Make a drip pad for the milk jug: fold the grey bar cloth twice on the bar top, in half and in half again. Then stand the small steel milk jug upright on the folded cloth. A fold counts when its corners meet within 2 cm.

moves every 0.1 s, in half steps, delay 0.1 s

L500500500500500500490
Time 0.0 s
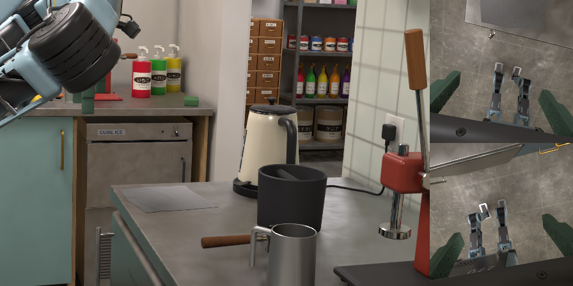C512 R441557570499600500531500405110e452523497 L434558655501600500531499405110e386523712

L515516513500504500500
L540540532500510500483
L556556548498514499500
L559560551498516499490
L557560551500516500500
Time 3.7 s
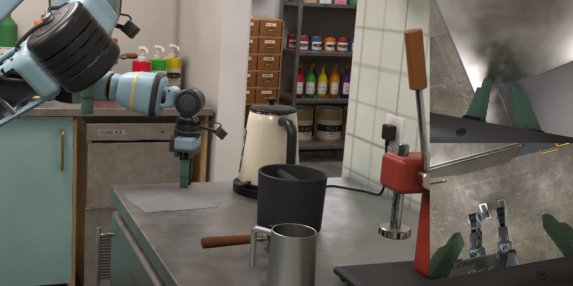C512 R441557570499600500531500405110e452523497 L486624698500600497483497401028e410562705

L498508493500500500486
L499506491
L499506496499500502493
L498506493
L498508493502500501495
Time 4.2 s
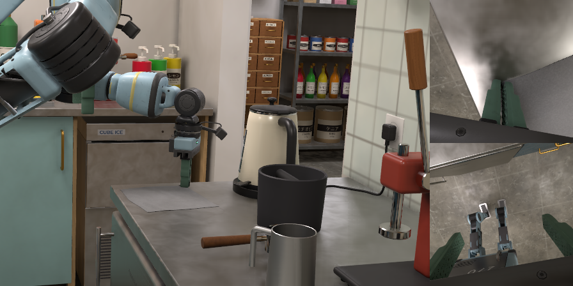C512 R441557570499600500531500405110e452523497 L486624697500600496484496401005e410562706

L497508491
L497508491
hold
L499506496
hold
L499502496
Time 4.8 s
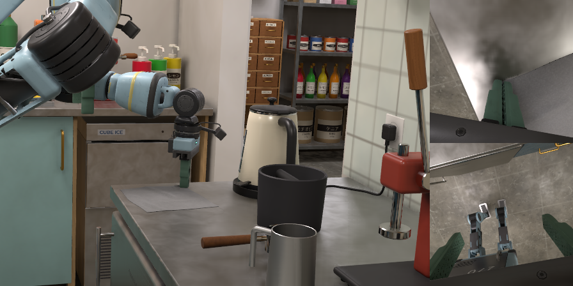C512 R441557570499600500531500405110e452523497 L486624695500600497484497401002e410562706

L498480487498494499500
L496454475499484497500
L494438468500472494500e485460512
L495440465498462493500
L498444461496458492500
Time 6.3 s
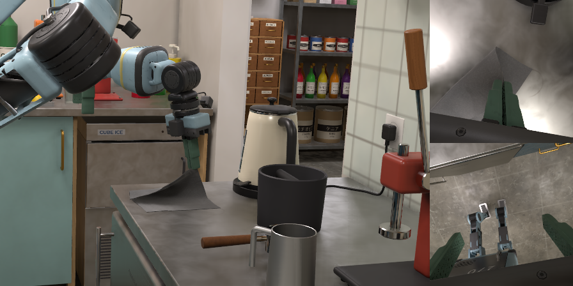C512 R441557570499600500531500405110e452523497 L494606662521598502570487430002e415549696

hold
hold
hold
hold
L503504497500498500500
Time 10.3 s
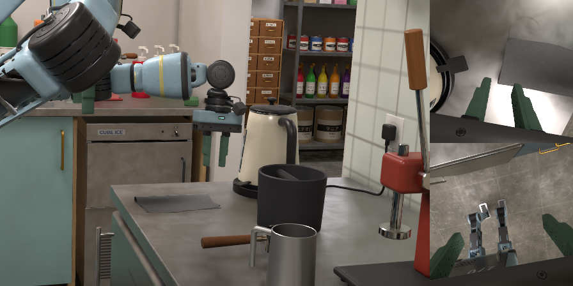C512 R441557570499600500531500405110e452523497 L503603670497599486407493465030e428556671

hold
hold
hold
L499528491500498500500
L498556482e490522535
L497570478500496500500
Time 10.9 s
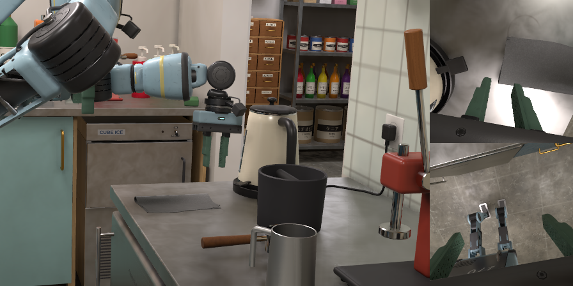C512 R441557570499600500531500405110e452523497 L503607669498599486407493465030e427559674

L496566480
L497556484
L499542491
L499530496
L501524498500500500494
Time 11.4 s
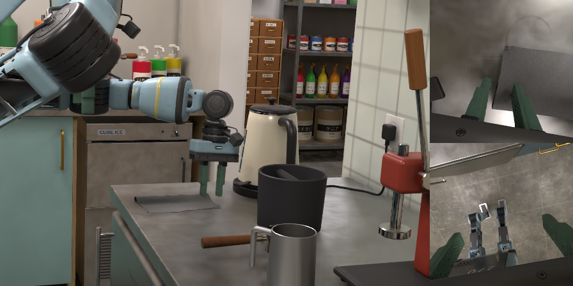C512 R441557570499600500531500405110e452523497 L503621665498599486407493463030e427565677

L499512497
L493508496500500500494
L491508495499500502500
L489506496499500502492
L489506494
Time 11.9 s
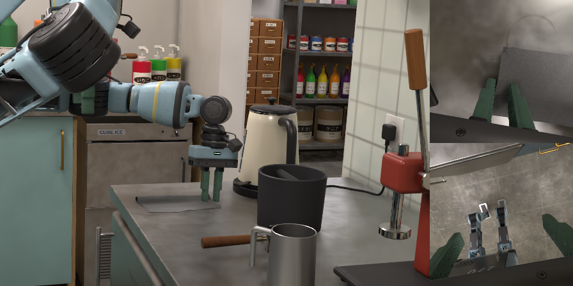C512 R441557570499600500531500405110e452523497 L502624665499599487407494463019e426566679

L491506497499500502497
L492506497
L494508498499500502495
L492508497
L492508497
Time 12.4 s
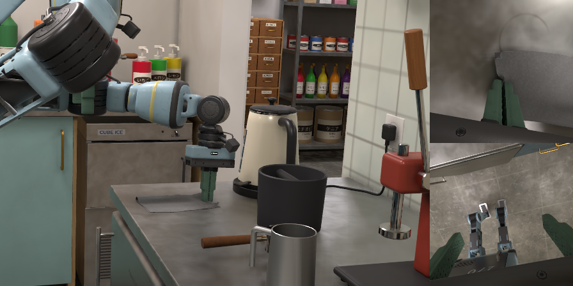C512 R441557570499600500531500405110e452523497 L500623664498599486407493463002e425566682

hold
hold
L497506501
L496502501
L489482496
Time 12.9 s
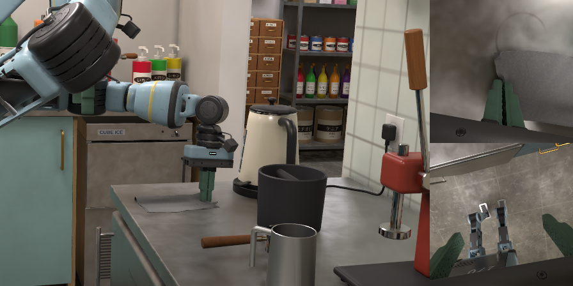C512 R441557570499600500531500405110e452523497 L499623663498599486407493463002e424566683

L481456494503500499500
L474442489504500499500e480460533
L467444487506500500500
L463450485506500500500
L459458484506500500500
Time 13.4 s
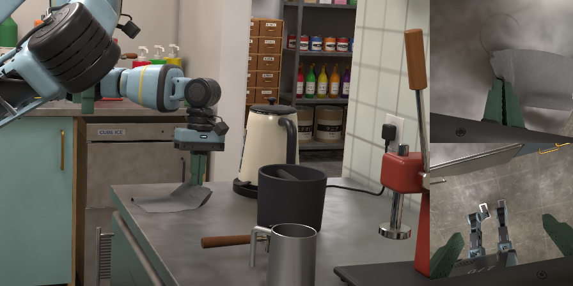C512 R441557570499600500531500405110e452523497 L493612661499600490407495463002e421559690

L451470482506500500500
L446482480506500500500
L444500477504500499500e477488530
L448516478504500501500e482492523
L468514487e489500513
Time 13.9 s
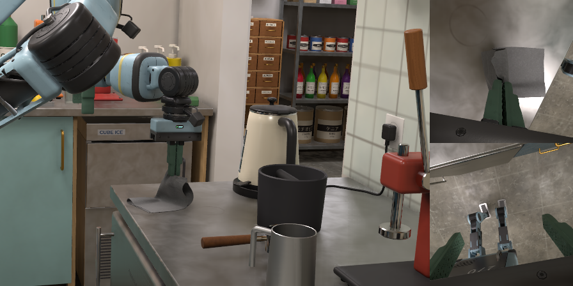C512 R441557570499600500531500405110e452523497 L479607655500600496407498463002e415554699

hold
L500502500
L500500500
hold
hold
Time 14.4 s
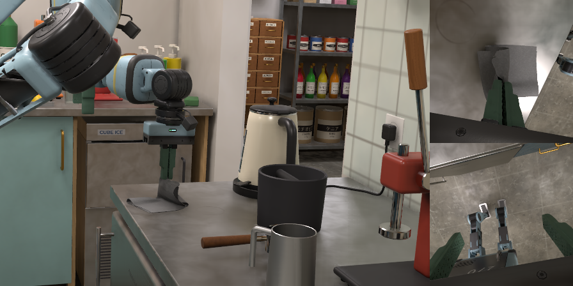C512 R441557570499600500531500405110e452523497 L476608654499600496407498463002e413554701

L491506497503492499500
L476516490503482499500
L469522485504476499500
L469526485504474501500
L470530488502476501500
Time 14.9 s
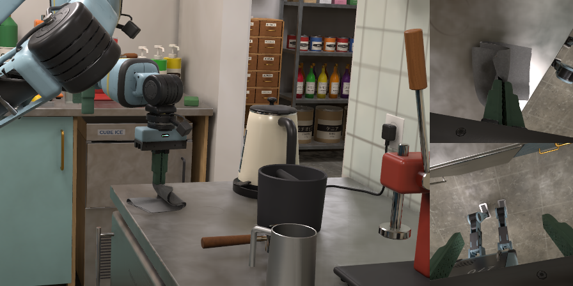C512 R441557570499600500531500405110e452523497 L471612652500600499415500448002e412555702

L476532490502480501500
L484524492502486501500
L493510496
hold
hold
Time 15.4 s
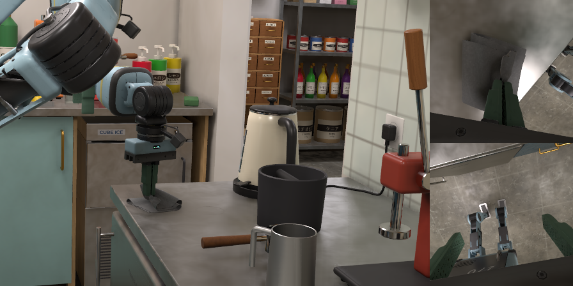C512 R441557570499600500531500405110e452523497 L467617650500600500420500439002e411557703

L493512502
L487522500500500500511
L489516501
hold
L500500500
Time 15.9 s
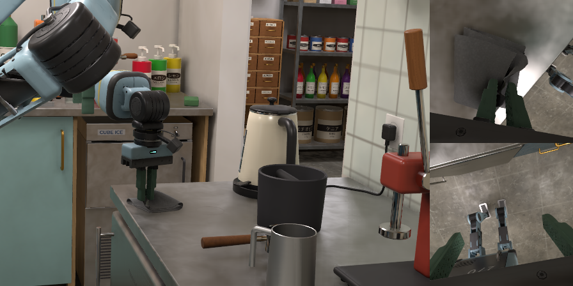C512 R441557570499600500531500405110e452523497 L465620650500600500420500440013e411558704

L501500498500500500505
L494504494e500496500
L487506489e497494503
L480504485
L476500483
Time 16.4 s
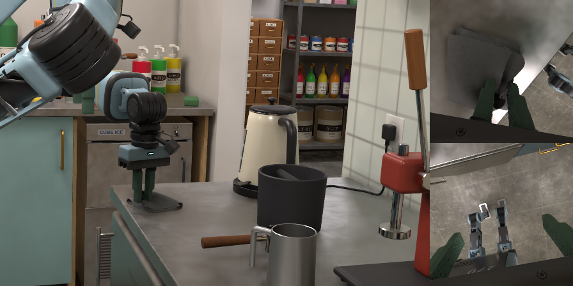C512 R441557570499600500531500405110e452523497 L463621648500600500420500440018e411557705

L476494483
L480480485500500500523
L490458499
L501438515500500500540
L510426533500500500540
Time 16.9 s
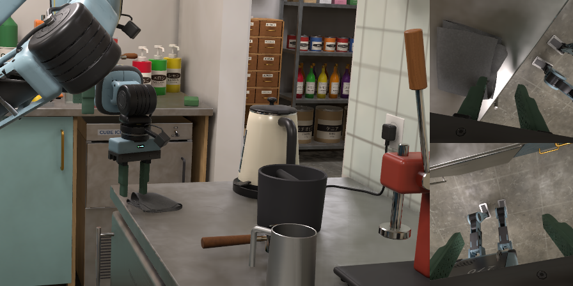C512 R441557570499600500531500405110e452524497 L459615646500600500420500440048e410555705

L513430542500500500535e481464513
L509456528
L503486509
hold
hold
L510522478504502495477
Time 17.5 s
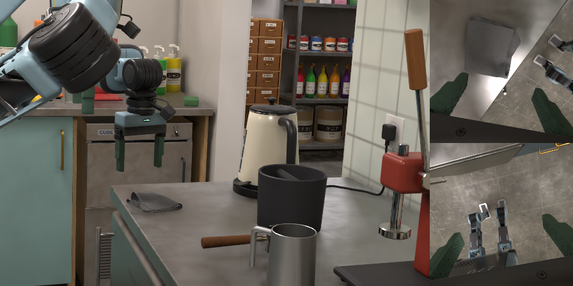C512 R441557570499600500531500405110e452523497 L461603653500600500420500440090e406549708

L519542456508504490460
L523550444511506487463
L522550446509506486465
L518550458508504490500e528514467
L513550468505502491500e522514473
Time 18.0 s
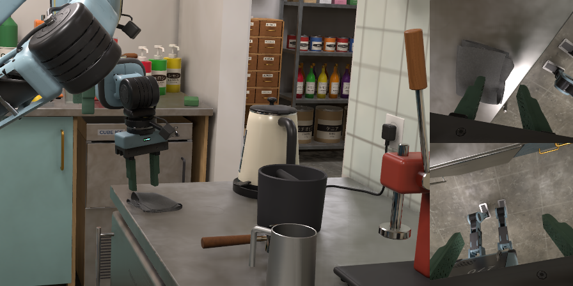C512 R441557570499600500531500405110e452523497 L465613642509599506419511443038e413552700

L508544482
L502536494501502498494
L501520503
L503508503500500500493
L507500504
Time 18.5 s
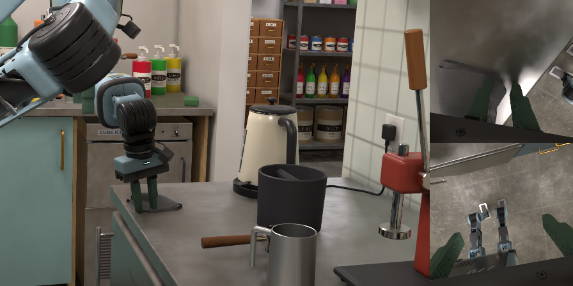C512 R441557570499600500531500405110e452523497 L467623638513599509418516444026e417556696

L507500504500500500492
L507500504
L505502504
hold
L500500500500500500511
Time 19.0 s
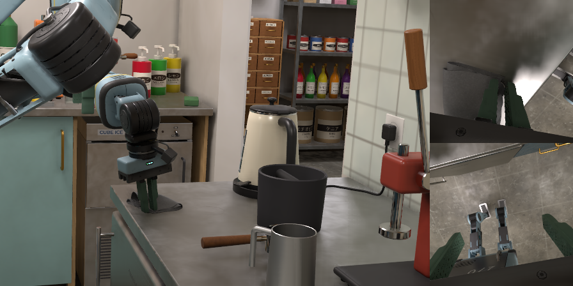C512 R441557570499600500531500405110e452523497 L469623639513599509418516444011e417557696

L496498499
L495492496
L494476498
L494460504499500502532
L484446522496500507500
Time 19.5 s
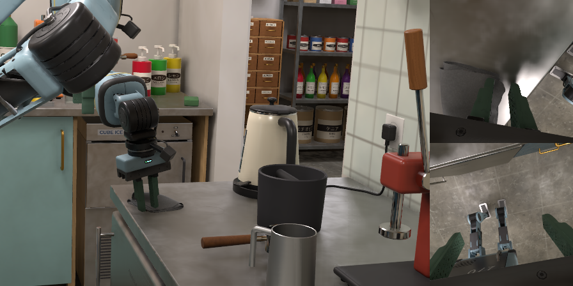C512 R441557570499600500531500405110e452523497 L468620639513599509418516444029e416554697

L471440537491500514540
L463438547488500517540e460472544
L463444547488500517500
L478464528492500510500
L492488510
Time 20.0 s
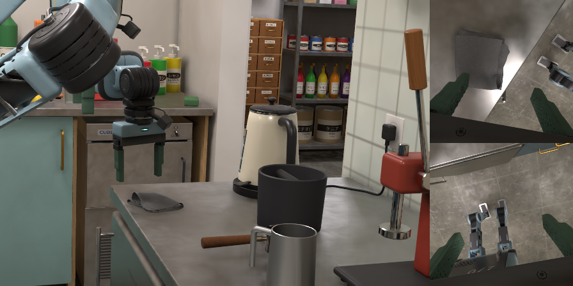C512 R441557570499600500531500405110e452524497 L460605648502600501417502444091e408549706

hold
hold
hold
hold
L515522482503498497472
L528544461507496492460
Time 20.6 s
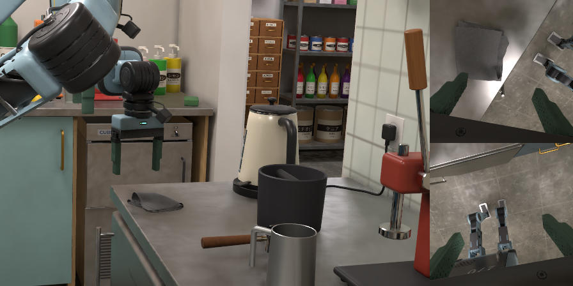C512 R441557570499600500531500405110e452523497 L460604649501600500418501443088e407549707

L533554452508496490460
L531552458507496492460
L523552470504498493500
L515550482502500494500
L509542492e507514492
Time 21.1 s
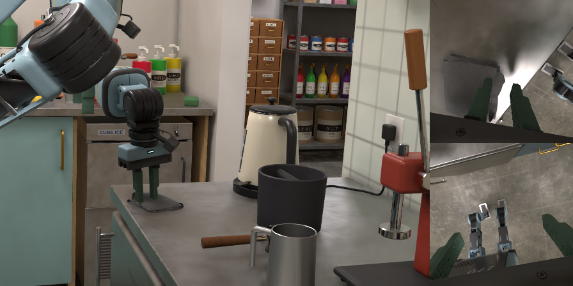C512 R441557570499600500531500405110e452523497 L468620638508600506420510441026e417556696

L504532499501500498493
L504514501
L503506503500500500494
L505506504
L505506504499500502494
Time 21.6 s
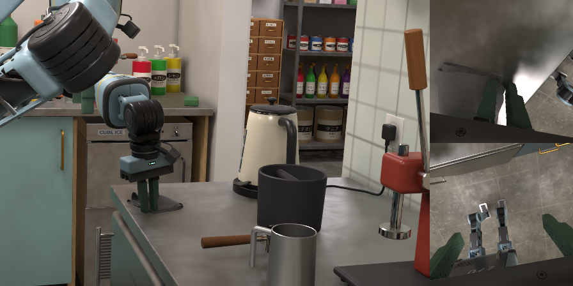C512 R441557570499600500531500405110e452523497 L469623639509599506420511441013e417557696

L506506506
L504506506499500502495
L506506506
L504506506
L503506503
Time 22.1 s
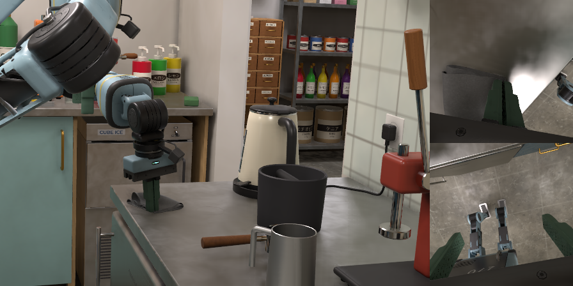C512 R441557570499600500531500405110e452523497 L470623640508599506420511441002e417557696

L501504503
L499498502
L499494502500500500512
L500494500
L500496500
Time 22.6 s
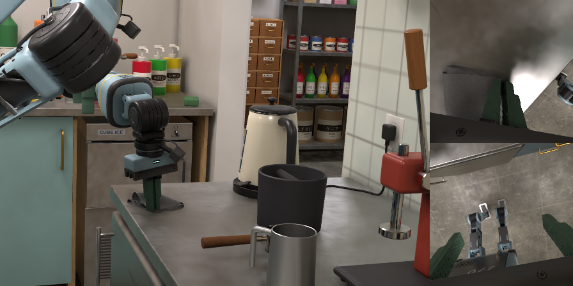C512 R441557570499600500531500405110e452523497 L471623640508599506420510441014e417557696

hold
L500496500500500500505
L498480499
L493460502500500500537
L477448511497500503500
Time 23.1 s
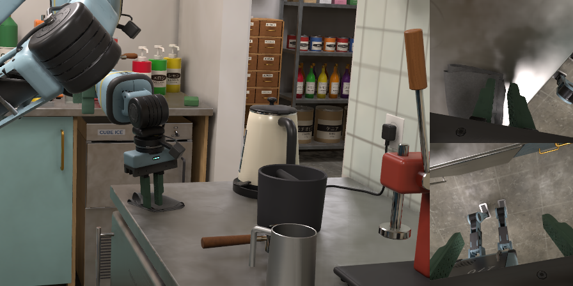C512 R441557570499600500531500405110e452523497 L470619640508599506420510441026e417556696

L460446525493500508540
L449446533492500512540e463474542
L449450533492500512538e461472540
L468468521e475488525
L487488506499500504500e490496509
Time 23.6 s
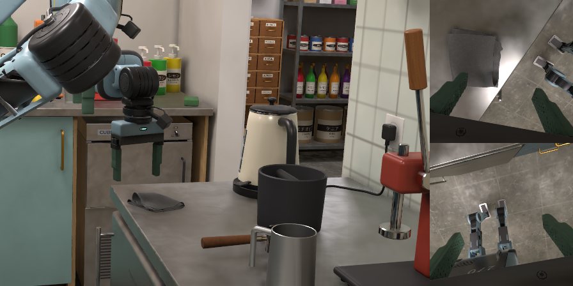C512 R441557570499600500531500405110e452524497 L459605647501600500419501441098e409549705

hold
hold
hold
hold
R541512484500506500500 L485474531
R582524469500514500500 L470450564500500500503
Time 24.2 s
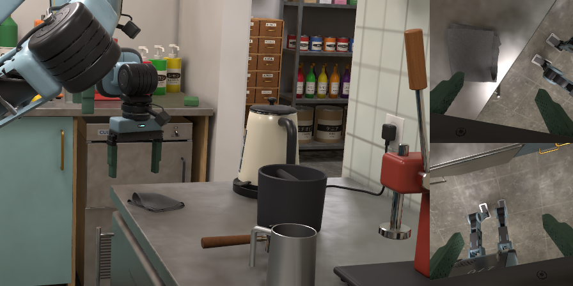C512 R442557570499600500531500405110e452525495 L458605648500600500419500441100e406548708

R599528464500518500500 L462440576
R599528464500516500500e499534470 L460444575
R599528464500516500500e498528474 L459448577
R599528462499516497500 L458454581500500500503
R599528464499516497500 L458460581
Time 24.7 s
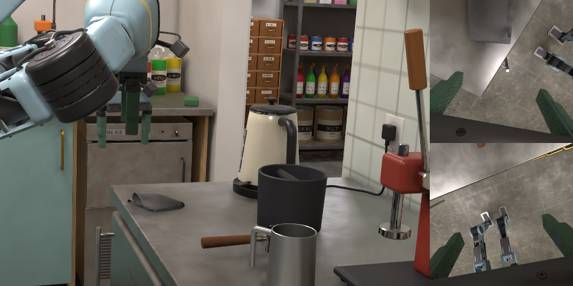C512 R466564561498600500518501402110e453533489 L449590667500600500419500441103e392545718

R599530464501516498500 L457464585e428494533
R599530464501516498500 L454470586
R597530463499518497500e507512504 L454472586499500502503
R596530465498518499500 L456474587
R598532465500516500500 L456474588
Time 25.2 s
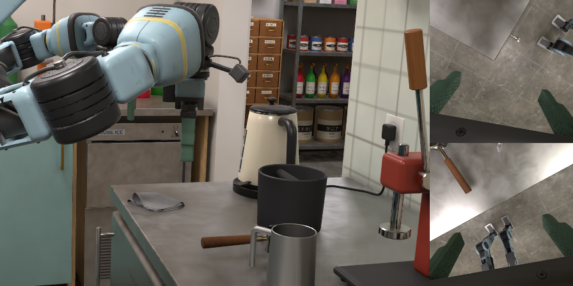C512 R492572551499600500502500400110e454540487 L437581690500600499419500441109e372545728

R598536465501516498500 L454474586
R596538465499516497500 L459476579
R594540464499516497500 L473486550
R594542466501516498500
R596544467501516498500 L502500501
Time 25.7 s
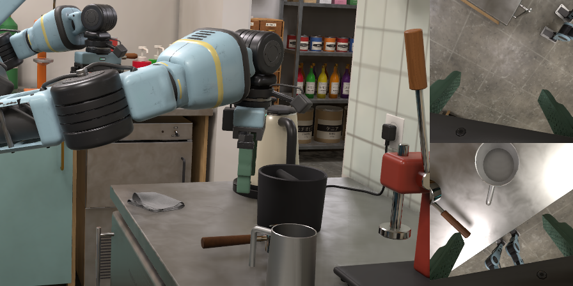C512 R518581542499600500487500401110e459544494 L426575710500600499419499441109e357549732

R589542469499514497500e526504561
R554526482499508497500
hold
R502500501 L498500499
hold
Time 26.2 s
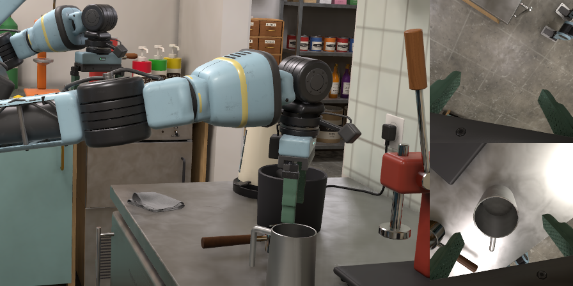C512 R535590535500600500477500403110e464546505 L426575711500600500419499441109e357549732

hold
R500500506501502498500
R497504533497506489500
R496510562494510481500
R498528563494510481500
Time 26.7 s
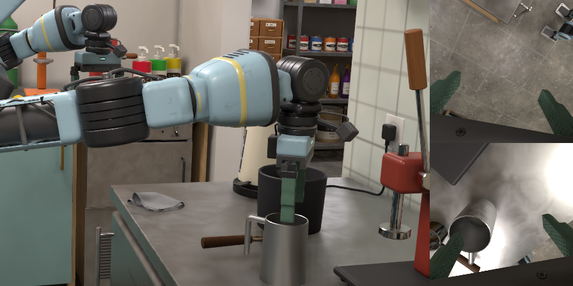C512 R535590538503600499475500403110e464546504 L426575710500600500419499441109e357549732

R501546549496508486500
R505564523
R509570505
R509564497
R508550496
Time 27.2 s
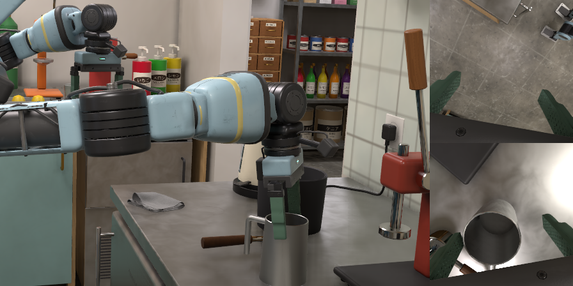C512 R535603548513599496470500405110e465551505 L426575710500600500419499441109e357549732

R505528497
hold
hold
hold
hold
R497500516
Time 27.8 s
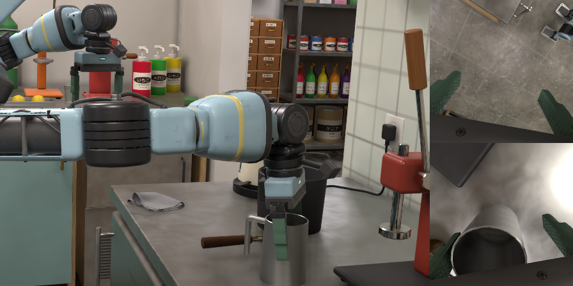C512 R536610548513599496470500405110e466554505 L426575711500600500419499441109e357549732

R492500529500500500460
R494500523500500500460
R497500508500500500460
R500500500500500500460
R501500498500500500460
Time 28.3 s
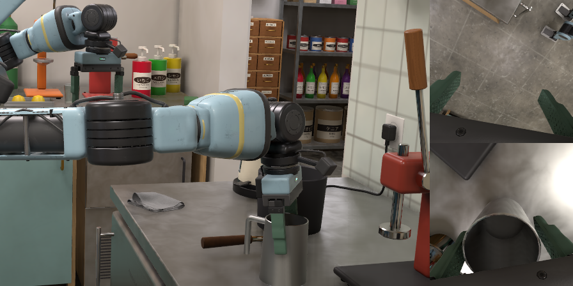C512 R535610552513599496470500405080e466554507 L426575711500600500419499441109e357549732

R500500500500500500490
R500496500500500500490
R498478499500500500490
R497456501
R497446503
R495450503
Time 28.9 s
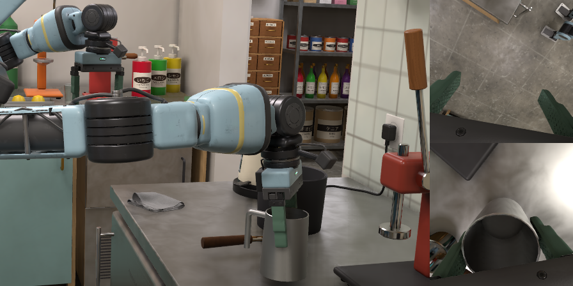C512 R535606552513599496470500405078e466552507 L426575710500600500419499441109e357549732

R498468499
hold
R500498500
hold
R496496507
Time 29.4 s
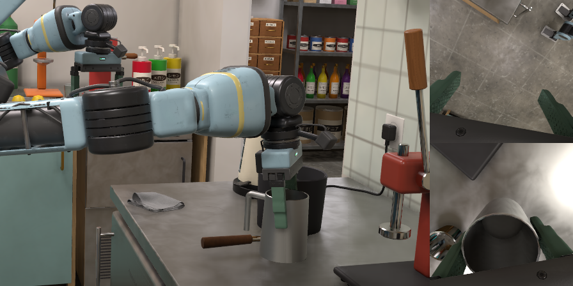C512 R535599552513599496470500405078e466549507 L426575710500600500419499441109e357549732

R473486535500494500500e497484503
R448474567500488500500
R436470584500486500500
R435476588500486500500
R438482591500486500500
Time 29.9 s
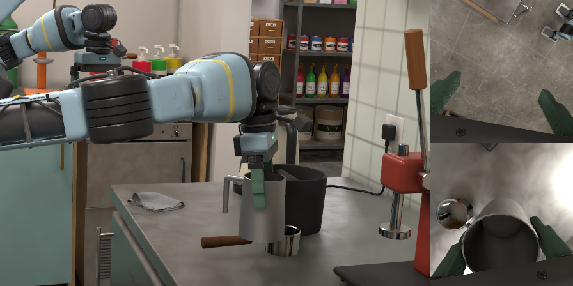C512 R524594567514599497478500402078e465546509 L426575711500600500419499441109e357548732

R442490590502486501500
R443494595502486501500e505486548
R442498597500486500500
R442498597500486500500
R443500593500488500500
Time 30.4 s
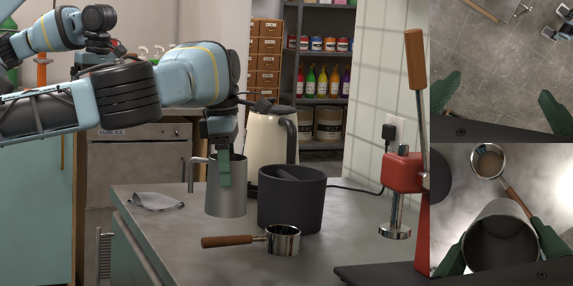C512 R506592595514599499492500400078e467542524 L426575711500600500419499441109e357549732

R443504595500486500500
R443506595500486500500
R445508593502486501500
R445510595502486501500e490500579
R445512593500486500500e485498583
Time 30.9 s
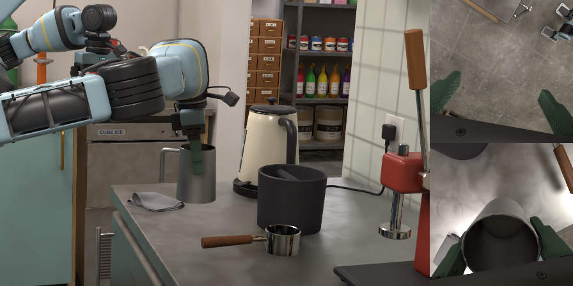C512 R492594618514599501504500400078e467542539 L426575711500600500419499441109e357549732

R447514596500486500500e480506584
R450518593500488500500e476508585
R456518588500488500500
R464516581500488500500
R471520568500490500500
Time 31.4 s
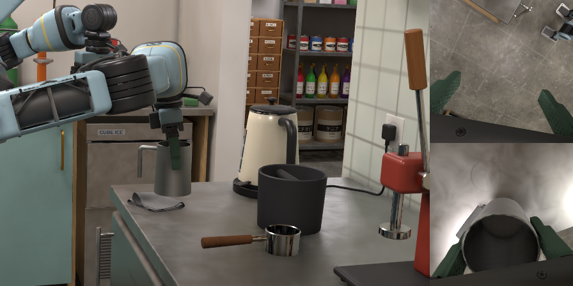C512 R478599645514599502517500401078e459545567 L426575711500600500419499441109e357548732

R484512541
R496502513
R501498498502500501500
R501498498
R497500501
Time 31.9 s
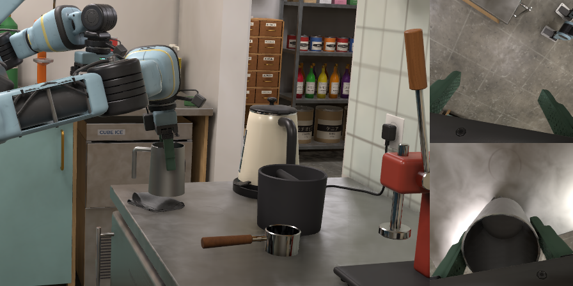C512 R476601650514599503519500402078e457546572 L426575710500600500419499441109e357548732

R489508507
R479518512
R479522512
R484522509
R489522507
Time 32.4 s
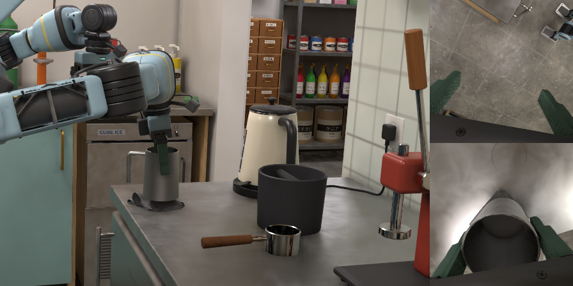C512 R472605652514599503519500402078e457548573 L426575711500600500419499441109e357548732

R491520508
R494516504
R497514501
R500508500
hold
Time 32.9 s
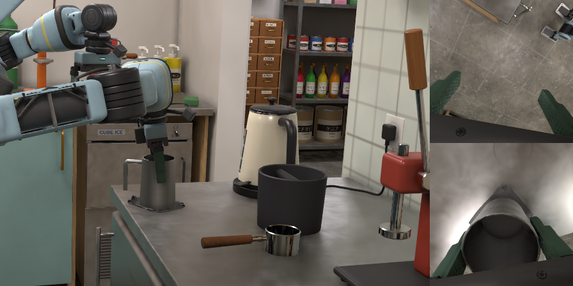C512 R471609654514599503519500402078e456550575 L426575711500600500419499441109e357548732

hold
R500504500500500500526
hold
hold
hold
R500492500
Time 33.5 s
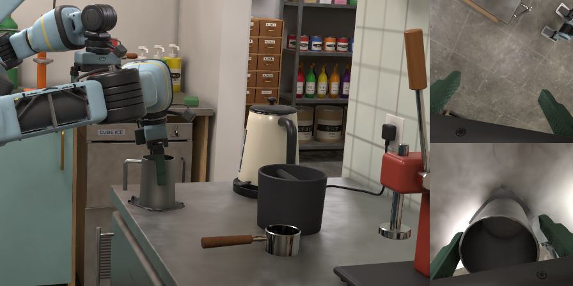C512 R471610654514599503519500402104e456551575 L426575711500600500419499441109e357548732

R494462498
R489428496
R484414492
R480414485500500500503
R469426460
